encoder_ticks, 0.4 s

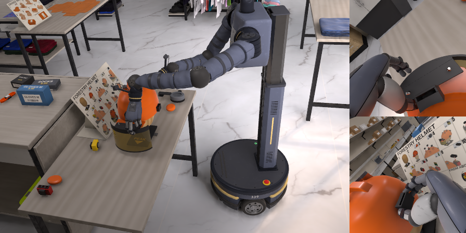R joints 29 9 -45 88 10 -20 101, 611 110 224, 23 96 -17, 97 -23 1, 29, tips 15 25 124, 22 69 125, 5 69 125, -10 43 56, -22 42 51. L joints 84 45 -94 64 63 -84 100, 647 420 187, -3 -18 -98, -23 -96 18, 57, tips 15 -11 124, 24 -83 125, 6 -83 126, -10 -40 66, -21 -39 60. Torso joints 735. Base. Camera 340 1726 1163, 6 -81 -58, -100 -2 -9
2375,2154,1537,3048,2159,1817,3193,29,15,25,124,22,69,125,5,69,125,-10,43,56,-22,42,51,3000,2555,984,2776,2761,1096,3185,57,15,-11,124,24,-83,125,6,-83,126,-10,-40,66,-21,-39,60,735,0,0,2048

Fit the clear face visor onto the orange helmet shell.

2375,2154,1536,3047,2160,1815,3194,15,20,68,104,20,45,117,6,46,115,-11,43,56,-21,41,51,3025,2564,997,2782,2765,1067,3166,56,15,-11,124,24,-82,125,6,-83,126,-10,-40,66,-21,-39,60,735,0,0,2048
